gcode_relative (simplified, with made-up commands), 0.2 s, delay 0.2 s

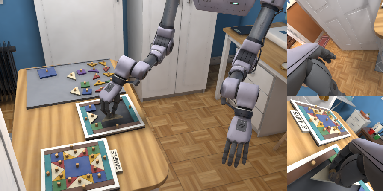R 519 -343 67, 1 0 -100, 92 -39 1, 5, tips 14 36 124, 21 57 126, 5 55 125, -12 41 60, -27 38 55. L 595 186 104, 0 0 -100, -100 0 0, 96, tips 15 12 123, 26 -105 124, 5 -106 125, -16 -106 122, -40 -102 103. Base. Camera 1466 193 894, -77 -31 -56, -38 92 1

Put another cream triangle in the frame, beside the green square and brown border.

T1 G91 G1 X-0.1 Y-0.2 Z-9.2 A0.0 B0.0 C0.0 S0.0
